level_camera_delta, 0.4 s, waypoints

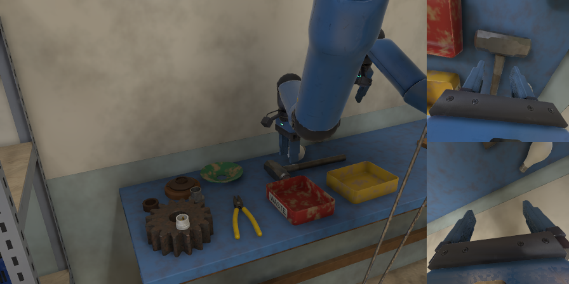R 412 386 1193, -15 91 39, -99 -11 -11, 94. L 206 521 1060, 0 100 -1, -33 1 94, 50. Base. Camera 595, -3 40 92, 100 7 0

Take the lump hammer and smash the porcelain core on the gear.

R500500500 L498504502500499500500 B500500500
